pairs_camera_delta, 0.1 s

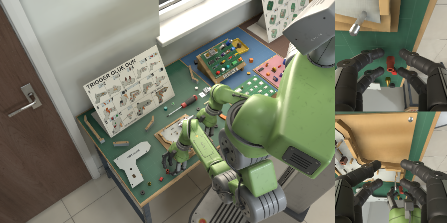R 142 109 1384, -33 73 60, 61 65 -46, 31, tips 18 -23 147, 18 23 147, -18 23 146, -18 -23 146. L 15 258 1342, -32 74 59, 62 64 -46, 23, tips 18 20 147, 18 -19 146, -18 -20 146, -18 19 146. Base. Camera 2009, 0 -58 -81

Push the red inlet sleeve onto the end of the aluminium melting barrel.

R: grip=+1 thumb thumb_x=+0 thumb_y=+0 thumb_z=+0 index index_x=+0 index_y=-1 index_z=+0 middle middle_x=+0 middle_y=-1 middle_z=+0 ring ring_x=+0 ring_y=+0 ring_z=+0 | L: position x=-1 y=+3 z=+5 rotation rx=+0.2 ry=+0.1 rz=+0.1 grip=-9 thumb thumb_x=+0 thumb_y=-5 thumb_z=+0 index index_x=+0 index_y=+4 index_z=+0 middle middle_x=+0 middle_y=+4 middle_z=+0 ring ring_x=+0 ring_y=-4 ring_z=+0 | base forward=+0 left=+0 turn_left=+0.0
